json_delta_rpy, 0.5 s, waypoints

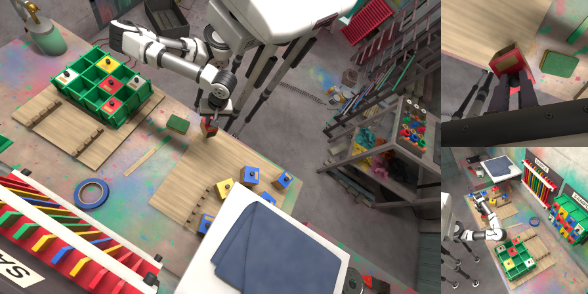R 421 229 1053, 1 1 -100, 86 -50 0, 16. Base. Camera 748 466 1753, -38 -16 -91, -78 59 22

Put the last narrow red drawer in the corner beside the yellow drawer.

{"arm": {"position": {"x": 76.7, "y": -184.5, "z": 49.6}, "rotation": {"roll": -0.3, "pitch": 0.5, "yaw": -18.3}, "grip": 0.00}, "base": {"forward": 0.1, "left": 0.0, "turn_left": 0.0}}
